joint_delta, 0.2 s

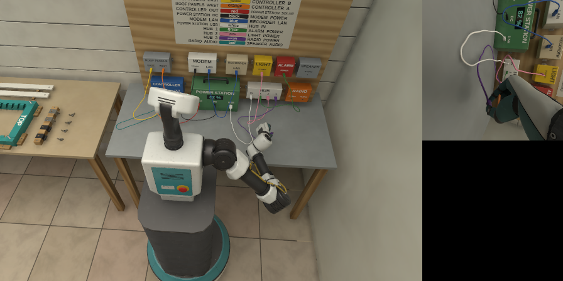R joints -23 46 117 -5 -40 -7, 419 -447 903, 41 -66 -63, 85 53 0, 2, tips 14 34 124, 16 58 125, 7 45 63, -10 43 56, -22 41 51. Torso joints 373. Base. Camera -604 -163 2168, 60 3 -80, 6 -100 1

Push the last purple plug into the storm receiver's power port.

R500501499500501501498t501507499i501495499m500500500r500500500l500499501 B500499500
